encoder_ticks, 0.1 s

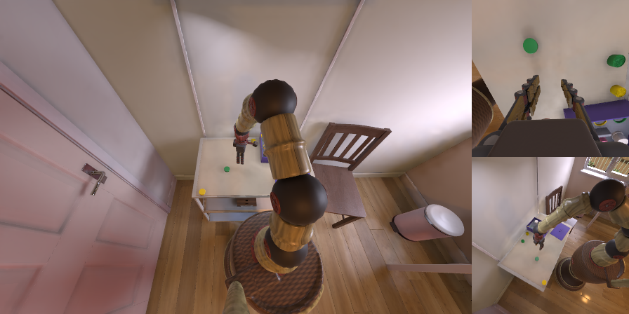R joints 9 18 37 93 -1 32 -66, 560 -91 100, 0 -1 -100, 84 -54 1, 50. Torso joints 230. Base. Camera 44 162 951, 52 -22 -83, -38 -92 0
2156,2252,2471,3103,2036,2407,1296,50,230,0,0,2048

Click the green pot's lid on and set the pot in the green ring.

2096,2258,2477,3103,2048,2398,1345,50,230,0,0,2048
